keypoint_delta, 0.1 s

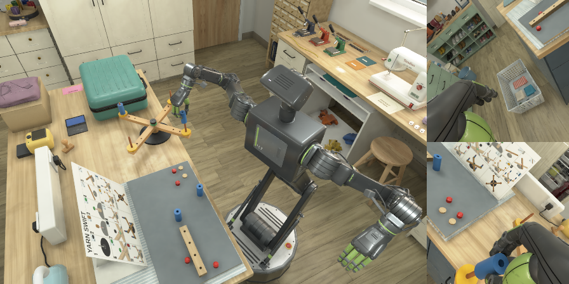R -153 945 1096, 6 100 -4, -72 2 -69, 22, tips 14 27 125, 24 65 125, 6 64 125, -10 43 56, -22 42 51. L 472 944 395, 0 100 0, 86 0 52, 96, tips 15 12 123, 21 -106 124, 4 -106 125, -13 -107 122, -28 -104 102. Base. Camera 1150, 0 72 69, 100 0 0

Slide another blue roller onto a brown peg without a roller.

R500497500490501490511501510t501511498i499494498m500496499r500500500l501500501 L500500500 B500500500
